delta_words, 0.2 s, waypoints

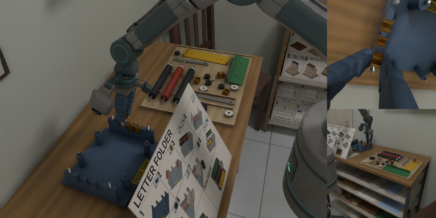R -159 718 801, -18 98 -6, -39 -13 -91, 18. Base. Camera 816, -2 65 76, 100 3 0

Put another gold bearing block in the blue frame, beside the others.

R left 2 down 4 away 2 cw 1 tipleft 1 close 10 B500500500
